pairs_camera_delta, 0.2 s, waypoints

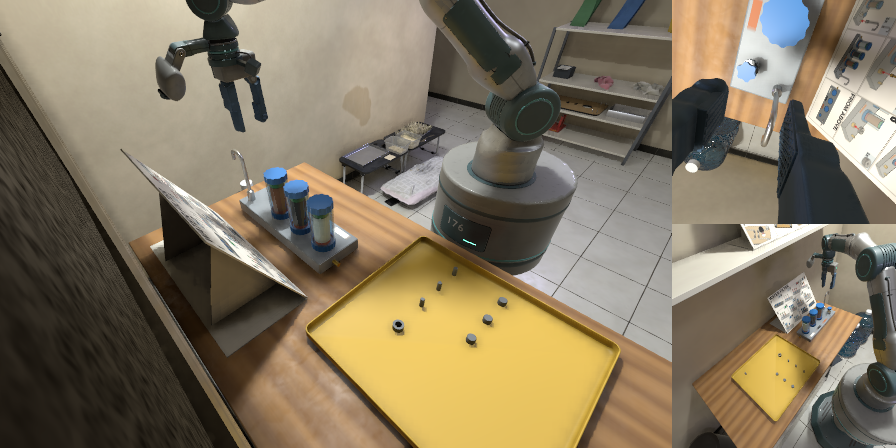R -219 -230 762, 5 77 64, -71 47 -52, 45. Base. Camera 569, -4 -77 -64

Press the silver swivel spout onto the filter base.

position x=+0 y=+0 z=-1 rotation rx=+0.0 ry=+0.3 rz=+0.4 | base forward=+0 left=+1 turn_left=+0.0
